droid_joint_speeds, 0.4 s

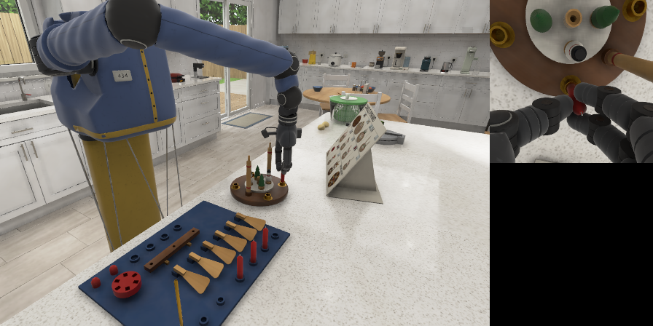R joints 101 2 -109 82 -67 19 37, 763 207 98, -8 10 -99, -70 70 13, 0, tips 0 -9 176, 15 12 178, -15 6 177. Torso joints 777. Base. Camera 1274 -556 530, -62 67 -42, 73 68 0

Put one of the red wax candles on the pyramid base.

[-0.01, 0.00, -0.01, 0.00, 0.01, -0.01, 0.00, 1.00, 0.000, 0.000, 0.000, 0.000, 0.000, 0.000, 0.000, 0.000, 0.000, 0.000, 0.000, 0.000, 0.000]
